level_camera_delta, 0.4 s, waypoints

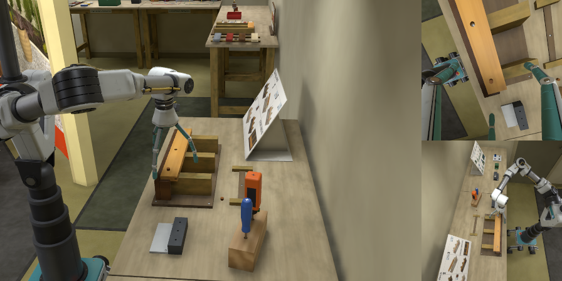R -155 682 1186, 0 100 0, 61 0 -79, 175, tips 0 -94 200, 81 47 201, -81 47 200. Base. Camera 815, -1 45 89, 100 2 0

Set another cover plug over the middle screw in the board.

R507483499500500500482t500510499i492496499m509495499 B500500500
